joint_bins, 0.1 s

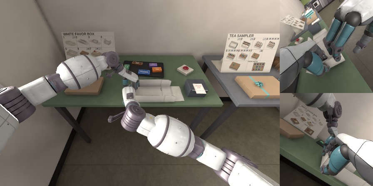R joints 58 23 -61 120 -23 -77 62, 677 68 850, 54 5 -84, 84 8 54, 54, tips 21 20 153, 30 96 155, 6 92 156. L joints 92 34 -72 82 94 -65 -48, 774 60 820, 1 4 -100, -5 100 4, 1, tips 23 -50 151, 31 -70 154, 6 -71 154. Torso joints 430. Base. Head 0 47. Camera 217 0 1384, 68 0 -73, 0 -100 0

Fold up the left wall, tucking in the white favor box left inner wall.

129 131 128 132 130 126 128 113 128 128 128 128 128 128 129 129 127 128 128 128 128 128 128 128 0 127 138 132 129 122 130 128 124 129 128 128 128 128 128 128
